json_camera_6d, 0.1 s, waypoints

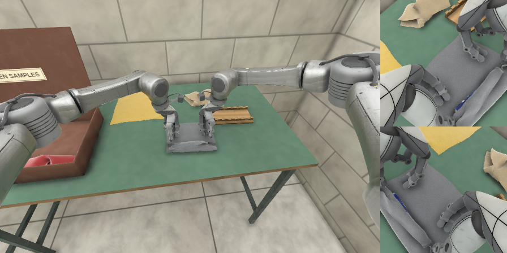R 74 28 715, 6 97 22, -37 -19 91, 29, tips 15 28 134, 25 73 136, 7 73 135, -11 43 71. L -71 40 703, 6 97 22, -18 23 -96, 29, tips 15 -28 135, 26 -73 136, 7 -73 135, -11 -43 71. Base. Camera 1373, 0 -72 -69
{"right": {"position": [0.074, 0.028, 0.715], "rotation": [-0.928, 0.136, -0.347, -0.368, -0.186, 0.911], "gripper": 0.029, "thumb": [0.015, 0.028, 0.134], "index": [0.025, 0.073, 0.136], "middle": [0.007, 0.073, 0.135], "ring": [-0.011, 0.043, 0.071]}, "left": {"position": [-0.071, 0.040, 0.703], "rotation": [0.983, -0.016, -0.185, -0.176, 0.232, -0.957], "gripper": 0.029, "thumb": [0.015, -0.028, 0.135], "index": [0.026, -0.073, 0.136], "middle": [0.007, -0.073, 0.135], "ring": [-0.011, -0.043, 0.071]}, "base": [0.000, 0.000, 0.000]}

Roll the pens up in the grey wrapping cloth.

{"right": {"position": [0.069, -0.011, 0.745], "rotation": [-0.923, 0.219, -0.315, -0.383, -0.489, 0.784], "gripper": 0.029, "thumb": [0.015, 0.027, 0.135], "index": [0.025, 0.073, 0.136], "middle": [0.006, 0.073, 0.135], "ring": [-0.011, 0.043, 0.071]}, "left": {"position": [-0.077, 0.000, 0.732], "rotation": [0.987, 0.068, -0.148, -0.162, 0.537, -0.828], "gripper": 0.029, "thumb": [0.015, -0.029, 0.134], "index": [0.026, -0.074, 0.136], "middle": [0.007, -0.073, 0.135], "ring": [-0.011, -0.044, 0.071]}, "base": [0.000, 0.000, 0.000]}
